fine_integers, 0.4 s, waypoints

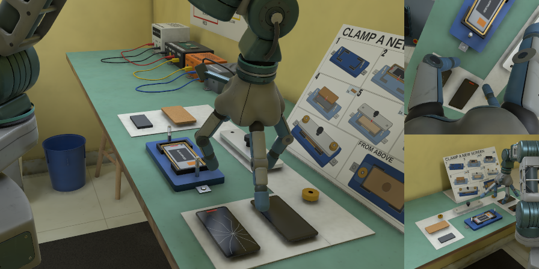R 447 -217 73, 8 17 -98, 80 -60 -4, 77, tips 0 -45 158, 124 0 138, 0 51 158, -124 0 138. Base. Camera -73 -592 387, 69 61 -39, 67 -74 2
44692,-21687,7340,-26991,-13348,-2246,7736,0,-4544,15766,12395,0,13821,0,5092,15793,-12440,0,13778,0,0,0

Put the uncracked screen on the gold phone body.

43891,-30060,5535,-26582,-16594,-158,4270,0,-3425,15515,12250,0,13932,0,3093,15389,-12240,0,13978,1,0,0
